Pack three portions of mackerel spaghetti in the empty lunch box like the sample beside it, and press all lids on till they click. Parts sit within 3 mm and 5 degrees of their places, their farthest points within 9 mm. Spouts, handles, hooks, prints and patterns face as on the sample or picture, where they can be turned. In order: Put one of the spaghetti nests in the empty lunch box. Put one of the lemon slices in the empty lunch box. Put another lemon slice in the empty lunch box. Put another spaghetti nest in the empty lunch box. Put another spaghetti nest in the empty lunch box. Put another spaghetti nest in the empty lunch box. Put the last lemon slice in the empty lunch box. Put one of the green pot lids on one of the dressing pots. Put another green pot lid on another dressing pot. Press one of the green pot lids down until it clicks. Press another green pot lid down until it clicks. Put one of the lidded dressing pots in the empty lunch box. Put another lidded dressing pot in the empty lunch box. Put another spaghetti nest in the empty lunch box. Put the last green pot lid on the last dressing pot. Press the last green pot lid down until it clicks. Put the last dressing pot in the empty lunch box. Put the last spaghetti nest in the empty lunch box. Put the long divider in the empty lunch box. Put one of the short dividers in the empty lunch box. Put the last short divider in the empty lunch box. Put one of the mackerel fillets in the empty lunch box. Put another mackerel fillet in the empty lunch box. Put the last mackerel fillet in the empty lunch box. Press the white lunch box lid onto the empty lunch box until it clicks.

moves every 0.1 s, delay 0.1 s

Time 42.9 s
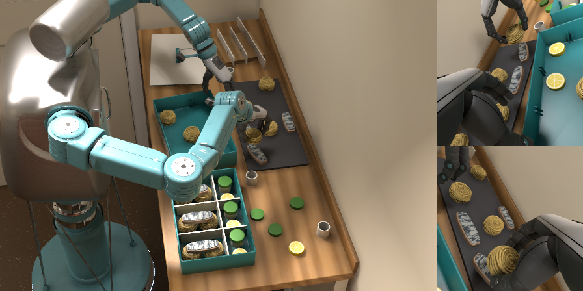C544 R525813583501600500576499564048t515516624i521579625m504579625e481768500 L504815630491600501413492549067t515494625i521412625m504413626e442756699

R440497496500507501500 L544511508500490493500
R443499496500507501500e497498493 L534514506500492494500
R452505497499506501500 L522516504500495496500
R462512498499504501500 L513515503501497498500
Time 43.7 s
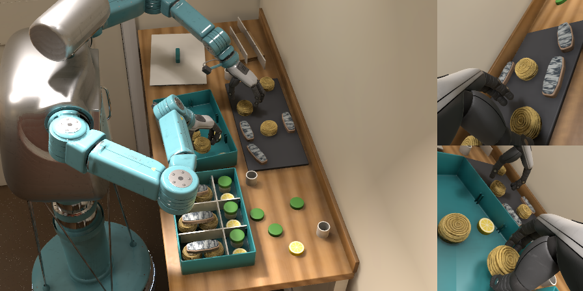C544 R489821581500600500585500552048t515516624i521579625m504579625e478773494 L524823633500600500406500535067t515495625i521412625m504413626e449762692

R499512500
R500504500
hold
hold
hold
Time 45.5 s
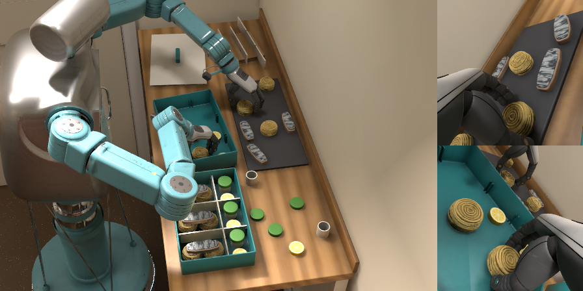C544 R488830580500600500585500552048t515516624i521579625m504579625e477779494 L524829634500600500406500535067t515495625i521412625m504413626e449765691

L500503500
hold
hold
R500500500i500494500 Li500501500m500501500
R500501500t500505500i500497500m500499500 Lt500495500i500507500m500506500
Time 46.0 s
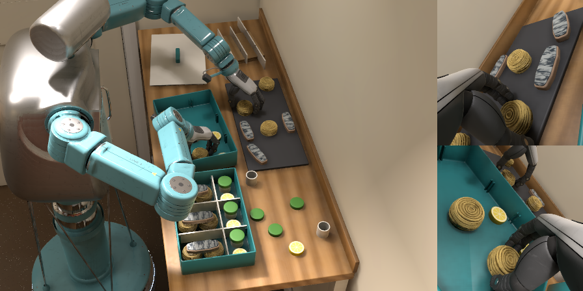C544 R488831580500600500585500552048t515516624i521579625m504579625e477779494 L524831634500600500406500535067t515495625i521412625m504413626e449766691

Rt500499500i500500499m500501500 Lt500489500i500512500m500512500
R500501500i500501500 Li500511500
R500501500t500498500i500502500m500502500 Lt500491500i500505500m500506500
Rt500498500i500502500m500502500 Lt500500499i500501500m500500499
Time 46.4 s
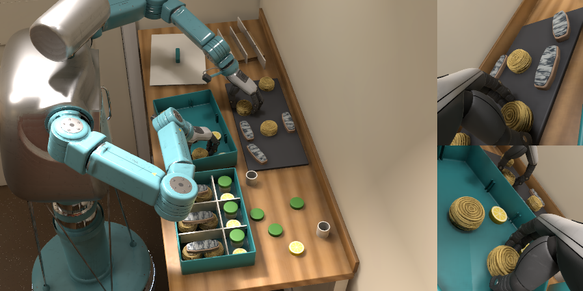C544 R488832580500600500585500552051t515514624i521580625m504580625e477779494 L524831634500600500406500535051t515488625i521422625m504421626e449766691

R500498500t500497500i500503500m500504500 Lt500496499i500502500m500501499
R500488500t500494500i500505500m500505500 Lt500492499i500505499m501503499
R501478499500501500500t500495500i500504500 Lt500490499i500506499
R504469495i500502500m500502500 Lt500489499i500508499m500506499
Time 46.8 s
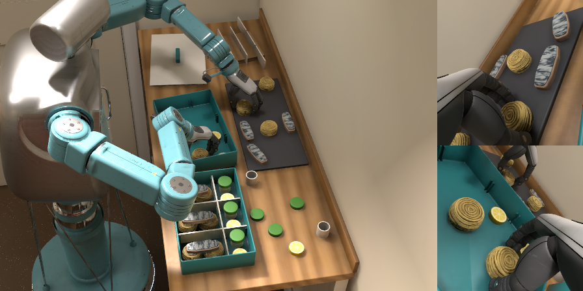C544 R488830580500600500585500552057t515511624i521583625m504584625e477779494 L524831634500600500406500535050t515487624i521422625m504422625e449766691

R508465490500502500500 L500499500t501489499
R513469483500503500500e496477485 L500493500
R518477477500504500500 L500486500
R526486468500505500500 L499479499500501500500
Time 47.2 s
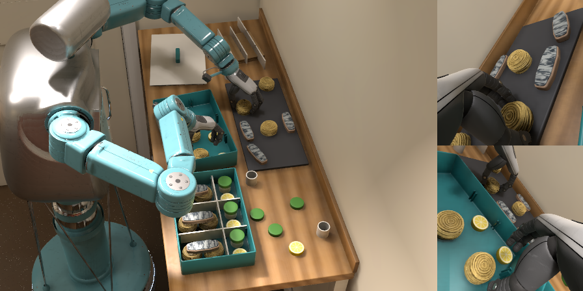C544 R491816576500600500587500550063t515508624i521586625m504586625e477770490 L524830634500600500406500535048t515486624i522424625m504423625e449766691

R532494460500506500500 L496474497499502500500e498485503
R536500455500507500500 L493473495500504500500
R539503452500508500500 L490476494500505500500
R540504451500509500500 L486480492500507500500
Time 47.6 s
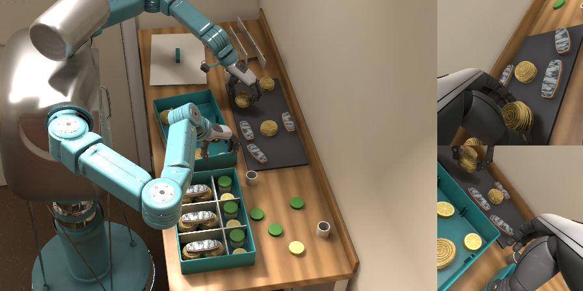C544 R504813560500600500591500542063t515508624i521586625m504586625e469767477 L522819632500600500407500538048t515486624i522424625m504423625e448760692

R540503450499508500500 L482484490500508500500
R539503450499508500500 L478489487500510501500
R539503451500508499500e488495488 L474494483500512501500
R540503451500508499500 L469499480500515500500e496497504
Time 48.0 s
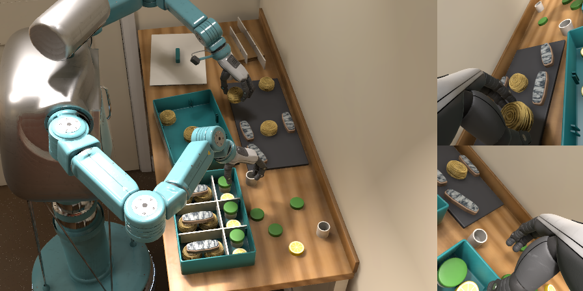C544 R522814538499600500595501531063t515508624i521586625m504586625e461766468 L515813628500600500413500549047t515486624i522424625m504423625e446757695

R540503450500508500500 L465502479500517500500
R540503450500509500500 L463503478500518500500
R539504451500509499500 L461504476500518501500
R536507456499507499500 L461503476500518501500
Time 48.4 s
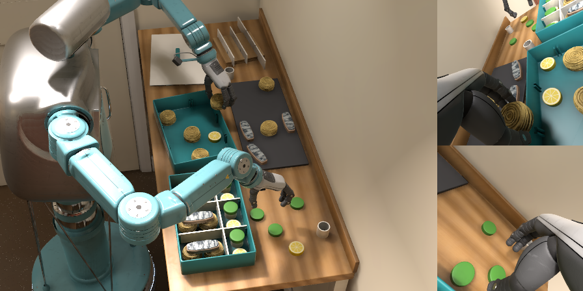C544 R539816517499600500598501519063t515508624i521586625m504586625e459765466 L500813619501600500427500568047t515486624i522424625m504423625e444757697

R531511461499506499500 L462503477500519501500e501500500
R524517471500505499500 L462504477499518501500e503500497
R517522479500504500500 L464505478499517501500e504501496
R510523488 L468506480500516500500
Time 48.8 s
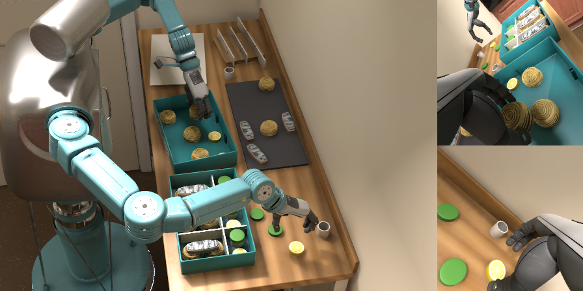C544 R552820500500600500600500509063t515508624i521586625m504586625e462767469 L484814609500600500448500585047t515486624i522424625m504423625e445757697

R504520495 L472507483500514500500
R501512499 L477510486500510500500
R500504500 L483512490500508501500
L490512494500505501500
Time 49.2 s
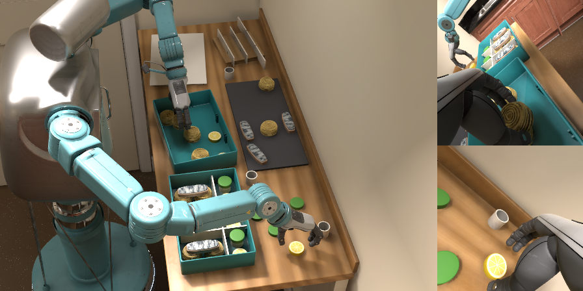C544 R555828497499600500600501508063t515508624i521586625m504586625e463770471 L472818601500600500466500594047t515486624i522424625m504423625e447759694

L495511497
R500500500 L498506498500501500500
L499502499
L500500500
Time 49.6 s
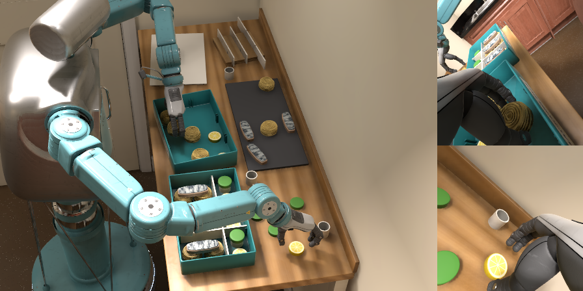C544 R555828497500600500600500508063t515508624i521586625m504586625e463770471 L469822600500600500471500596047t515486624i522424625m504423625e448762693

hold
R500501500t500503500i500497500m500497500 L500499500
R501508500500501500500i500498500m500499500 L499496499
R501515501t500507500i500496500m500498500 L498495499
R501516501t500500499i500499500 L498499499
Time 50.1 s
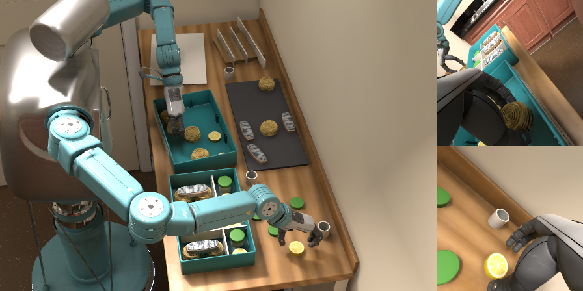C544 R555830497500600500600500507059t515510624i521584625m504584625e463771471 L468821599500600500471500596047t515486624i522424625m504423625e448762693

R501513500t500503500i500497500m500498500 L498505499
R500507500t500499500i500499500m500498500 L498513499
Rt500503500i500498500m500499500 L499518499
Rt500500501i500499500m500498500 L499518500
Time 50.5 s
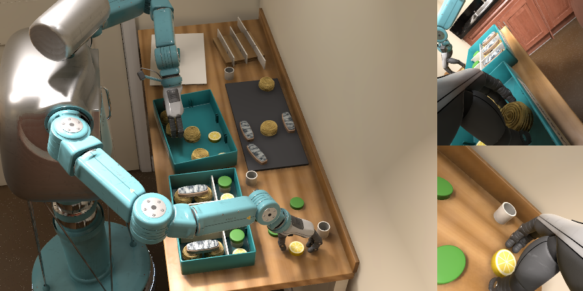C544 R556835497500600500600500507055t515513624i521581625m504583625e464773473 L468823599500600500471500596047t515486624i522424625m504423625e448763692

Rt500500501 L499516500
Rt500499500m500498500 L500512500
L500509500
Ri500501500
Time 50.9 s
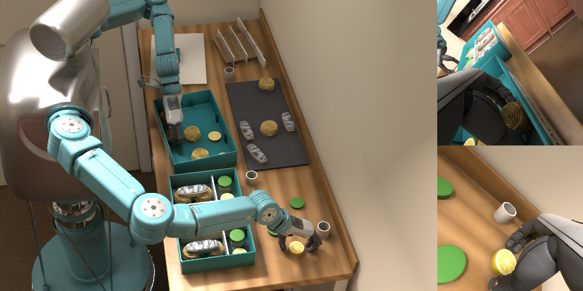C544 R555835497500600500600500507053t515513625i521581625m504581625e464773473 L467830599500600500471500596047t515486624i522424625m504423625e448768692

hold
L500500500
hold
Rt500503500i500497500m500496500 Lt500492500i499505500m501503500
Rt500508500i500491500m500491500 Lt500497500i500502500m500501500
Rt500512500i500488500m500489500 L500501500t500501500i500499500m500499500
